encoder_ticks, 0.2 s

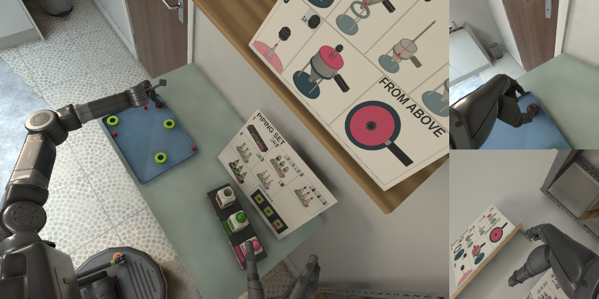R joints 69 -1 -2 121 11 -80 84, 530 -121 553, 63 77 11, 73 -63 26, 96, tips 15 -12 123, 21 106 124, 4 106 125, -13 107 122, -28 104 102. L joints 54 71 -45 77 38 -74 102, 532 645 75, 38 -1 -93, -3 -100 0, 26, tips 15 -19 124, 15 -75 125, 6 -44 74, -10 -41 66, -21 -39 59. Torso joints 238. Base. Camera 359 -83 1067, 30 34 -89, 88 -45 13
2834,2035,2024,3422,2178,1138,3007,96,15,-12,123,21,106,124,4,106,125,-13,107,122,-28,104,102,2666,2852,1531,2925,2477,1208,3208,26,15,-19,124,15,-75,125,6,-44,74,-10,-41,66,-21,-39,59,238,0,0,2048

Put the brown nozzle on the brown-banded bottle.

2834,2035,2024,3422,2178,1138,3007,96,15,-12,123,21,106,124,4,106,125,-13,107,122,-28,104,102,2642,2824,1523,2892,2456,1245,3225,26,15,-19,125,15,-75,125,7,-44,74,-10,-41,66,-21,-39,59,238,0,0,2048
